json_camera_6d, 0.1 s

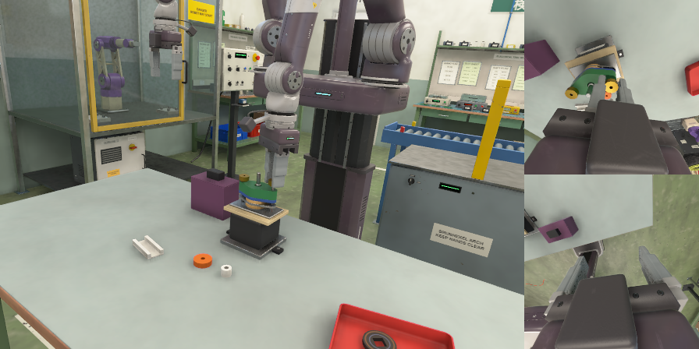R -295 -307 1074, -8 94 32, -77 -26 58, 94. L 28 12 803, -8 95 31, 45 31 -83, 23. Base. Camera 438, 7 -95 -31
{"right": {"position": [-0.295, -0.307, 1.074], "rotation": [-0.631, 0.202, -0.749, -0.772, -0.260, 0.580], "gripper": 0.094}, "left": {"position": [0.028, 0.012, 0.803], "rotation": [0.887, -0.074, 0.456, 0.455, 0.310, -0.835], "gripper": 0.023}, "base": [0.000, 0.000, 0.000]}

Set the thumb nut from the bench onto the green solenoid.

{"right": {"position": [-0.295, -0.307, 1.074], "rotation": [-0.631, 0.201, -0.749, -0.772, -0.260, 0.580], "gripper": 0.094}, "left": {"position": [0.028, 0.018, 0.805], "rotation": [0.887, -0.075, 0.455, 0.455, 0.310, -0.835], "gripper": 0.013}, "base": [0.000, 0.000, 0.000]}
